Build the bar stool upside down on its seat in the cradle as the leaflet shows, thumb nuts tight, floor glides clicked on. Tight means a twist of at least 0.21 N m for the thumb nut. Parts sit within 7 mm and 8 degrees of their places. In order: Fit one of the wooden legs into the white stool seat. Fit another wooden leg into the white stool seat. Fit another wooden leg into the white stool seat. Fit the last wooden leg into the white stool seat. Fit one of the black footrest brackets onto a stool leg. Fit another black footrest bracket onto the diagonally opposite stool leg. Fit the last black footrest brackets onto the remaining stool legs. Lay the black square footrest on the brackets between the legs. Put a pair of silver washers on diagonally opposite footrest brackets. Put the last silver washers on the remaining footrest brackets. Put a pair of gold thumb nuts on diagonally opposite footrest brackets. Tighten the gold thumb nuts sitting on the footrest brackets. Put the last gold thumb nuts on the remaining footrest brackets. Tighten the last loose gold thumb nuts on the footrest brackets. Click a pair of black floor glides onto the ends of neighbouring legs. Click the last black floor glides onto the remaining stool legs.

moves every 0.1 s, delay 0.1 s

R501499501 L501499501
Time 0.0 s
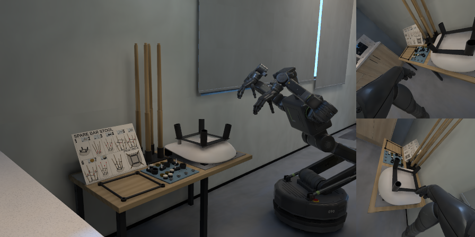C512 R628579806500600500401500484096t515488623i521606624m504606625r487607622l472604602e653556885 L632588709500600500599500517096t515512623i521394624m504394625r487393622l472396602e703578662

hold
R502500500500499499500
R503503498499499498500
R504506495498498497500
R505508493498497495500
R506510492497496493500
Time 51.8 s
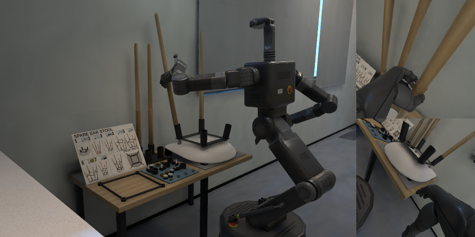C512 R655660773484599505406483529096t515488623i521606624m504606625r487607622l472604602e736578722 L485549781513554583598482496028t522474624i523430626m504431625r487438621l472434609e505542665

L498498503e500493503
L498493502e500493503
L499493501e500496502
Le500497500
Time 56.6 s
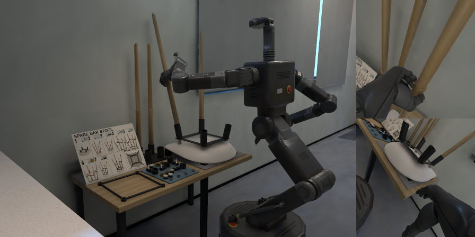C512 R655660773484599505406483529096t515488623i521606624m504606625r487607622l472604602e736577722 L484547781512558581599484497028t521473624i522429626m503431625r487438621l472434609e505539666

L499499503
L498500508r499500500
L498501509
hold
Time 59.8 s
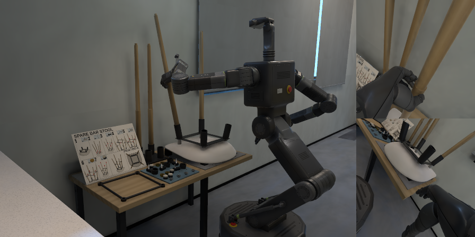C512 R655660773484599505406483529096t515488623i521606624m504606625r487607622l472604602e736577722 L486550779512558581599484497028t521473624i523429626m503431625r487439621l472434609e505541663

L498505506498501499500
L500507502
L501505500
hold
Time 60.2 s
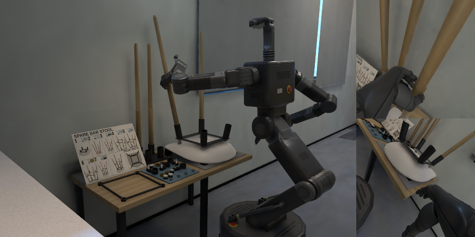C512 R655660774484599505406483529096t515488623i521606624m504606625r487607622l472604602e736577722 L485552781513560579598483496028t521473624i523429626m503431625r487439621l472434609e505541666

hold
L502508499
L504518499
L505528499e500509496
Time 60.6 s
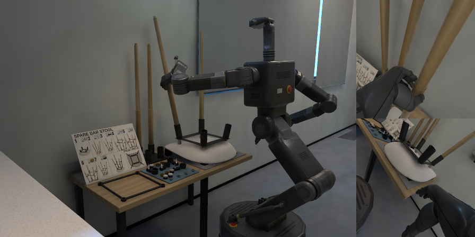C512 R655660773484599505406483529096t515488623i521606624m504606625r487607622l472604602e736577722 L486554781513559579598483496028t521473624i523429626m503431625r487439621l472434609e505542666

L506529500
L505529499
L505525500
L504519500
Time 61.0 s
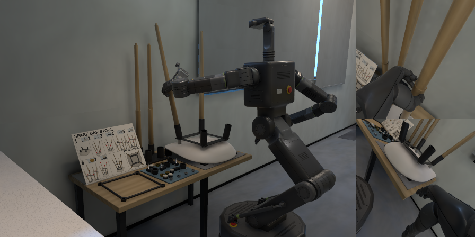C512 R655660773484599505406483529096t515488623i521606624m504606625r487607622l472604602e736578722 L488566781513559579598483496028t521473624i523429626m503431625r487439621l472434609e506547664

L504513500
L501506500
hold
hold
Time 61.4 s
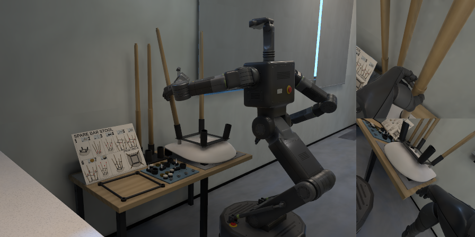C512 R655660773484599505406483529096t515488623i521606624m504606625r487607622l472604602e736578722 L489572781513559580598483496028t521473624i523429626m504431625r487439621l472434609e506550664

L500501500t501479493i498514496m500507498
Lt499500500i500501500m500501500
Lt500501500i500499500m500499500r500499500l500499500
Lt500501500i500499500m500499500r500498500l500498500
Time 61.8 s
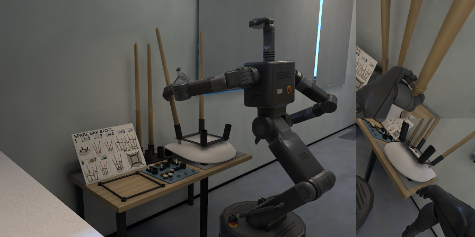C512 R655660773484599505406483529096t515488623i521606624m504606625r487607622l472604602e736578722 L489572780513559579598483496030t521474624i523429626m503430625r487439621l472434609e506550663

Lt500501500i500498500m500498500r500497500l500497500
Lt500502500i500498500m500497500r500496500l500496500
Lt497510500i499493500m500491500r500489500l500488500
Lt496513500i499489499m500487500r500482500l500484500
